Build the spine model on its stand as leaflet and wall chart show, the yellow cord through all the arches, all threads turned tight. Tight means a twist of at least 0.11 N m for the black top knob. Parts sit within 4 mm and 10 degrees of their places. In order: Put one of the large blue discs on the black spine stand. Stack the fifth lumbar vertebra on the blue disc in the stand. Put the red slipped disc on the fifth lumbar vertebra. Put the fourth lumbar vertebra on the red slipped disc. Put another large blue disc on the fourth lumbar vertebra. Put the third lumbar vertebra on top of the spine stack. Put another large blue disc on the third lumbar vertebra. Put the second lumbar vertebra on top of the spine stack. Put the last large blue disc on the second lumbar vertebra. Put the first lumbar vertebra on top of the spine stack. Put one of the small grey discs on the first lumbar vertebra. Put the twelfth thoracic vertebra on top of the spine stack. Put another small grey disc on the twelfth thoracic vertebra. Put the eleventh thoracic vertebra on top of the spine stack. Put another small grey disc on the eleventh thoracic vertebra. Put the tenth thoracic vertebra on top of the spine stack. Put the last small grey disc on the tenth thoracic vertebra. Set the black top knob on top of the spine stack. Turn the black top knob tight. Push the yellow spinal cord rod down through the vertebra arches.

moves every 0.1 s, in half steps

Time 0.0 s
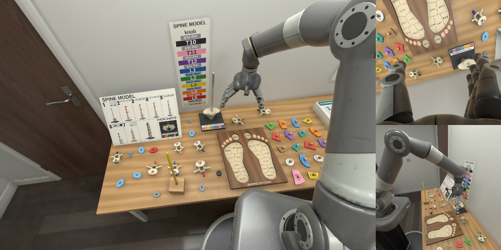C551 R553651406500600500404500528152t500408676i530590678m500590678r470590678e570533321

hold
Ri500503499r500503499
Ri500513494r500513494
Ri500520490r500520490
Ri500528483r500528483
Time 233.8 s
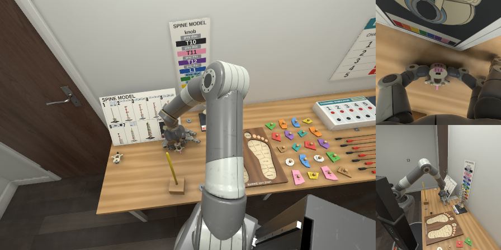C551 R467714387501600501593499537035t500470658i530621660m500528660r470620661e517572343

Rt500507498i500492506m500490497r500492506
Ri500492506r500492506
Rt500506498i500492506r500492505
Ri500492505m500490496r500492505
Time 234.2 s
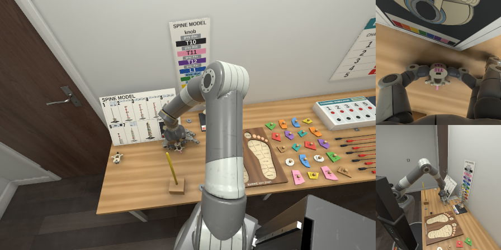C551 R467713387502600501593498537034t500470658i530613666m500528660r470612666e516572343

Ri500492505r500492505
Ri500492505r500492505
R498496498i500492505r500492505e505496503
R498484498498500502500e507484503
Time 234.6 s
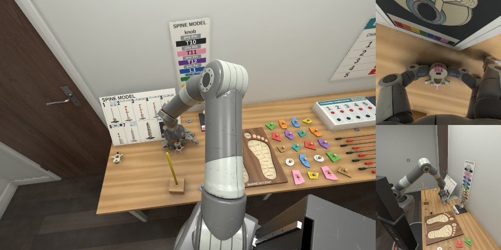C551 R467713387503600501593497537034t500470658i530608670m500528660r470608669e516571343

R500470498i500492504r500492505e509472503
R502458500i500494503r500491504e508460499
R500446500i500495503r500493504e505452495
R500448500i500495502r500494502e503454495
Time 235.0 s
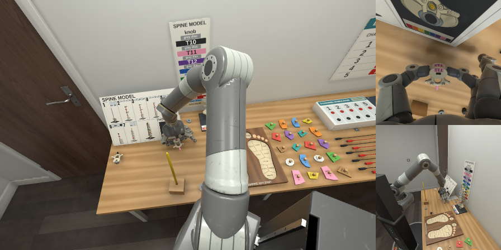C551 R466702387501600501593498536034t500470658i530599675m500528660r470597675e517563342

R500456500e500458498
R500464500e500462502
R500460500i500498501e500460502
R500458500e500458500
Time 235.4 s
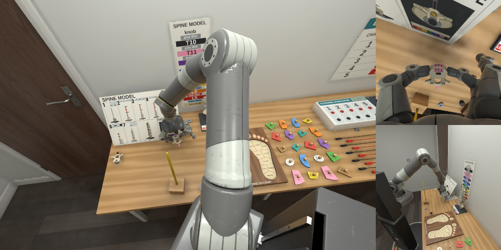C551 R467694387501600501593498536034t500470658i530595676m500528660r470594676e517554342

R500458500e500460500
R500462500e500462500
R500462500e500462500
R500462500e500462500
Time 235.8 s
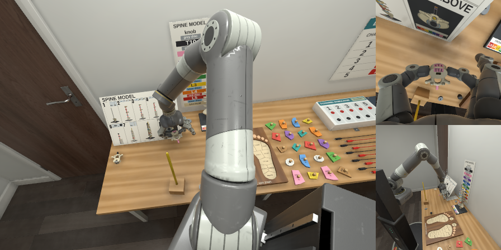C551 R467685387501600501593498536034t500470658i530594677m500528660r470594676e517545342

R500462500e500462502
R500466500e499462504
R500472500e497468507
R500484500e499482504
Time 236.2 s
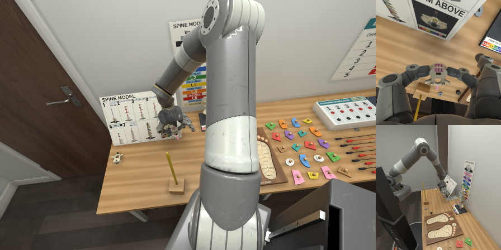C551 R467678387502600501593498537034t500470658i530594677m500528660r470594676e517537343

hold
hold
hold
hold
hold
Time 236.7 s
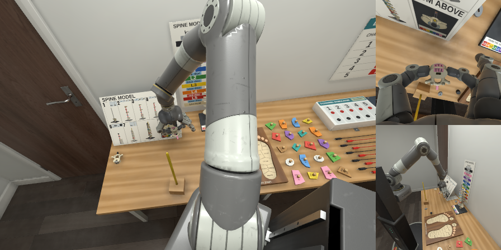C551 R467678387502600501593498536034t500470658i530594677m500528660r470594676e517536343

R498500498 B496500499
B483500499
R502498498 B467500500
B457500500
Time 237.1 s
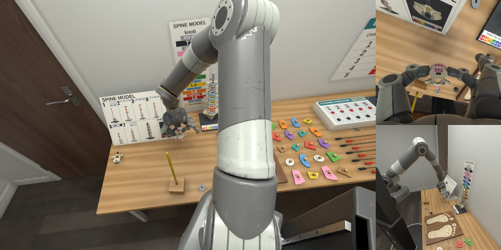C551 R475678383502600500593498536034t500470658i530594677m500528660r470594676e523536340

B457500500
B465500500
B480500500
hold
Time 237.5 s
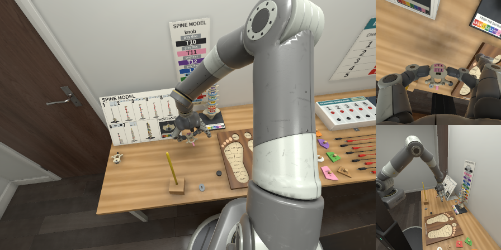C551 R487677376501600501593499536034t500470658i530594677m500528660r470594676e536536333

hold
hold
hold
hold
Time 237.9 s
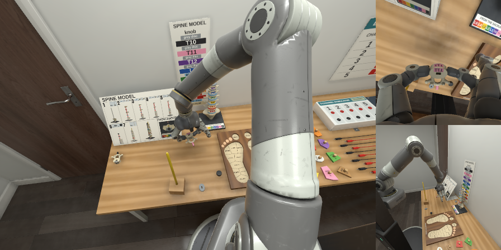C551 R486678377501600501593498536034t500470658i530594677m500528660r470594676e536536333

hold
hold
hold
R503488506500494500500
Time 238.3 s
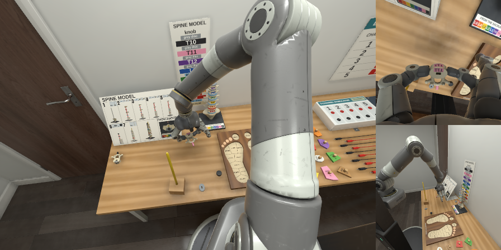C551 R486678377501600501593498536034t500470658i530594677m500528660r470594676e536536333

R508474515500486500500
R514452524500468500500
R517436530500450500500e538488484
R517428534500436500500e546492485
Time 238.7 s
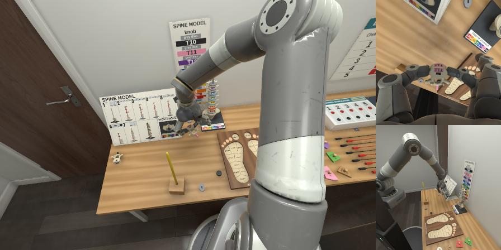C551 R489666382501600502578498562034t500470658i530594677m500528660r470594676e541533330

R518428538498428500500e542494485
R518428538498424500500e534494487
R516428536500424500500e528494488
R516428536500426500500e523494488
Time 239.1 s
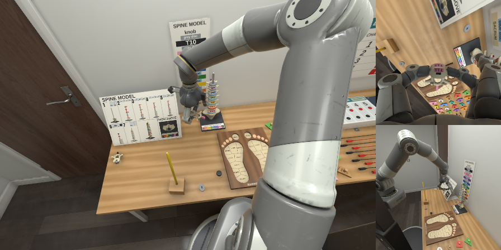C551 R492652390500600502538498592034t500470658i530594677m500528660r470594676e550532326

R517430534500424498500e519496491
R516430536500424498500e515500494
R516430536498424498500e512502496
R518432538498426500500e508502499
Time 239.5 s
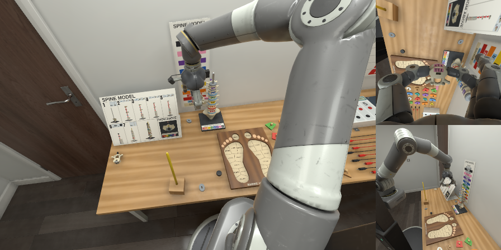C551 R496634399499600501474498597034t500470658i530594677m500528660r470594676e553531324

R520434541500428500500e507504503
R523436545500428498500e503508508
R526442549500428498500
R528446550500430500500
